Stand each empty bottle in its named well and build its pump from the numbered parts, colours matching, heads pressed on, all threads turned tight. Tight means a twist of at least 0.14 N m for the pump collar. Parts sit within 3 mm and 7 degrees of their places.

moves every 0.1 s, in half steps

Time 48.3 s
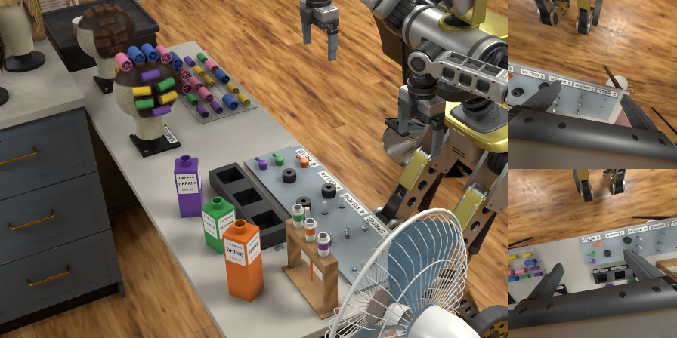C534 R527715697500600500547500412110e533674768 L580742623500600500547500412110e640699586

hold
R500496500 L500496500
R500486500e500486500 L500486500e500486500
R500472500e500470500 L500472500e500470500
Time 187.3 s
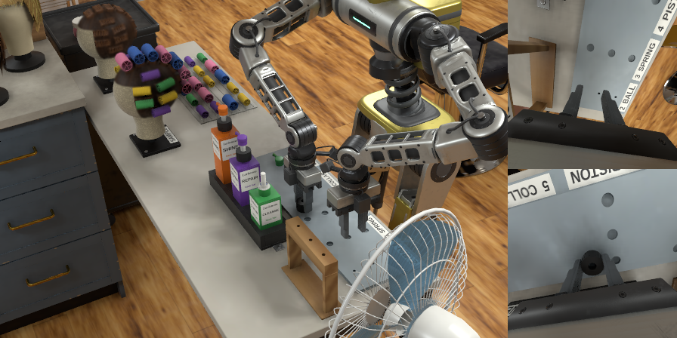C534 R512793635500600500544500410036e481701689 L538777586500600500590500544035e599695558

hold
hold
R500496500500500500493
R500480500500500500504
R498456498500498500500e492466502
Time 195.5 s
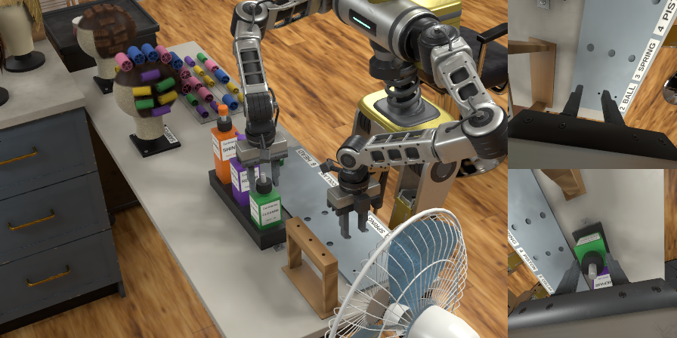C534 R488762614500600500406500466036e484686683 L538777586500600500590500544035e599695558

R500500500500552500500
R500502500500592500500e504486498
R500502500500612500500
R500502500500618500493
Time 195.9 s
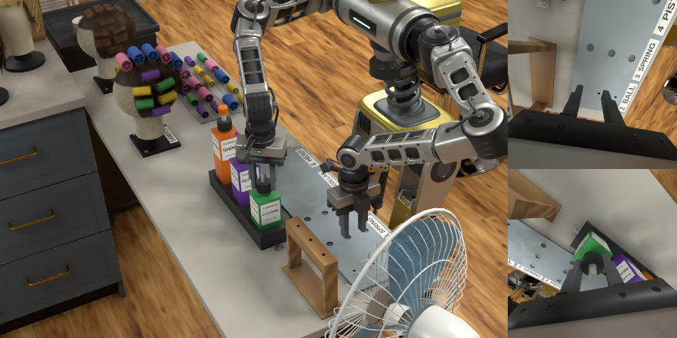C534 R488762615500600500403500524036e485684683 L538777586500600500590500544035e599695558

R500502500500618500504
R502500498500618500500
R502500498500620500500
R500502500500620500500
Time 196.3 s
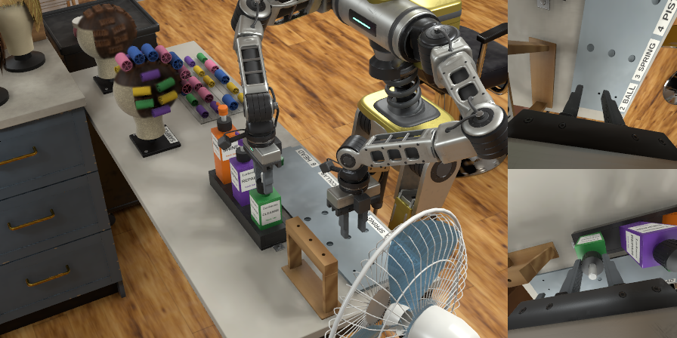C534 R488762614500600500469500595036e485682682 L538777586500600500590500544035e599695558

R500502500498618500500
R500502500500618500500
R500502498500620500500
R500500498500620500500
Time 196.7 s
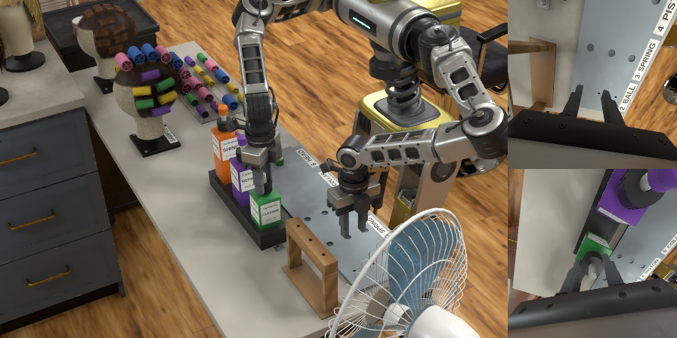C534 R488762614500600500555500584036e486680681 L538777586500600500590500544035e599695558

R500502498500614500500
R500500500500594502500
R500500500498568500500e506484496
R500502500498538500500
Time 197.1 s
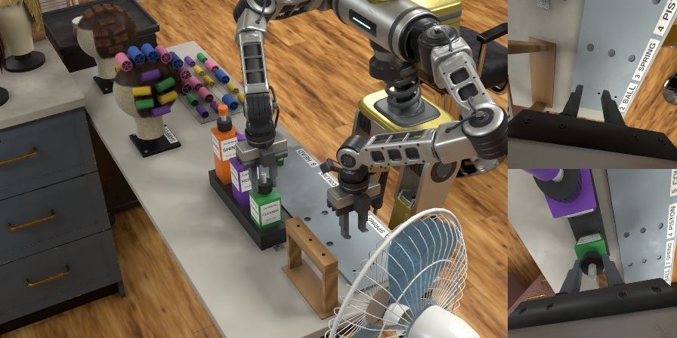C534 R488762615500600500593500536036e488677680 L538777586500600500590500544035e599695558

hold
R500500498
hold
hold
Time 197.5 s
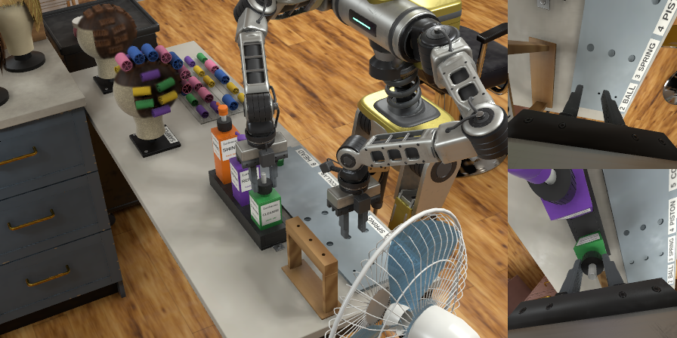C534 R488762614500600500594500534036e488677680 L538777586500600500590500544035e599695558

R500500500500468500510
R500500500500432500500
R500500500500406500500
R500500500500392500500
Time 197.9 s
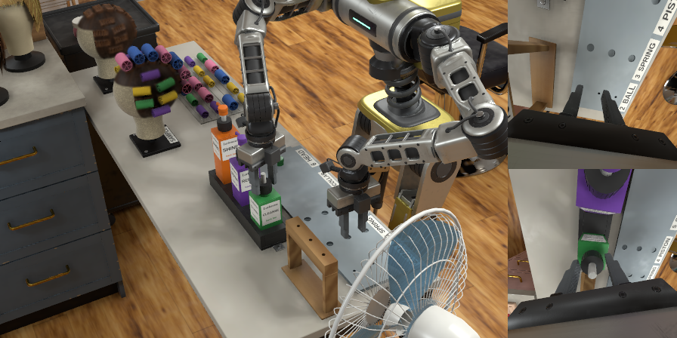C534 R488762614500600500563500578046e487679681 L538777586500600500590500544035e599695558

R500502500500386500500
R498502500500384500500
R500500500500382500500
R500500500500382500500
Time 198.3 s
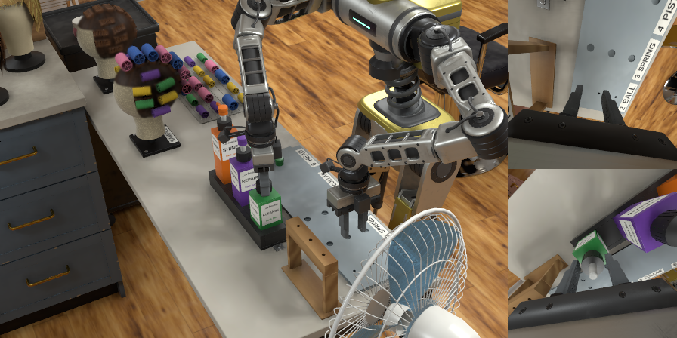C534 R488762614500600500480500598046e486682682 L538777586500600500590500544035e599695558

R500500502500382500500
R500500500500384500500
R500500500500384500500
R500500500500382500500
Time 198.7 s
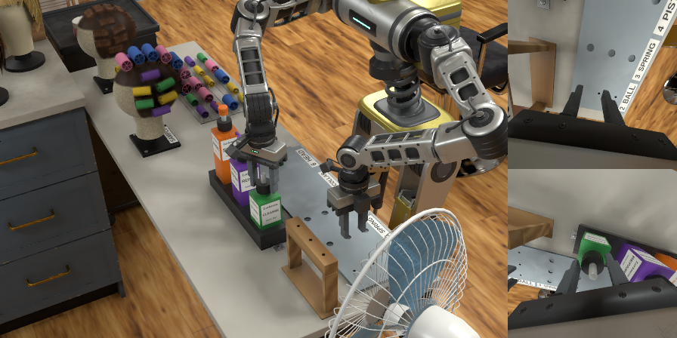C534 R488762614500600500418500557046e485684683 L538777586500600500590500544035e599695558

R500500500500382500500
R502500500500384500500
R500500500500384500500
R500500500502382500500
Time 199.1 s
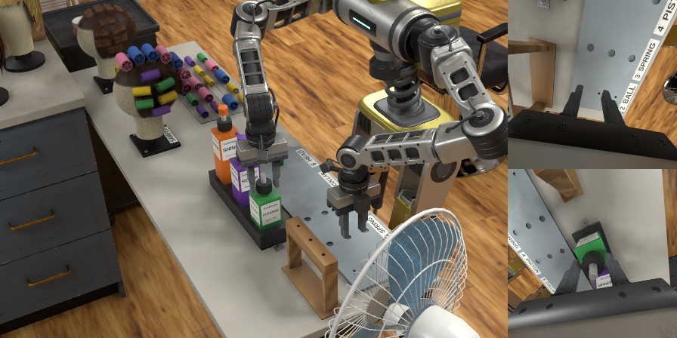C534 R488762614500600500407500462046e484686684 L538777586500600500590500544035e599695558

R498500500500382500500
R500500500500382500500
R500500500500384500500e500498498
R500500500500384500500
